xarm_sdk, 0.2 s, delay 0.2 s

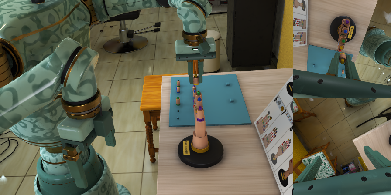R 440 -363 1044, 0 0 -100, 0 100 0, 110. L 536 71 1002, 0 -1 -100, -96 -29 0, 16. Base. Camera 741 -744 1463, -36 77 -52, 93 36 -11
right.set_servo_cartesian([439.9, -363.0, 1044.2, -179.9, 0.0, -180.0])
right.set_gripper_position(850)
left.set_servo_cartesian([536.5, 71.5, 1002.0, 179.8, -0.4, -72.9])
left.set_gripper_position(122)
base.move(0.0, 0.0, 0.0)

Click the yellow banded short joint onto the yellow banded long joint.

right.set_servo_cartesian([439.8, -362.6, 1044.5, -180.0, 0.0, -180.0])
left.set_servo_cartesian([543.2, 65.1, 1004.1, 180.2, -0.7, -72.9])
left.set_gripper_position(0)
base.move(0.0, 0.1, 0.0)
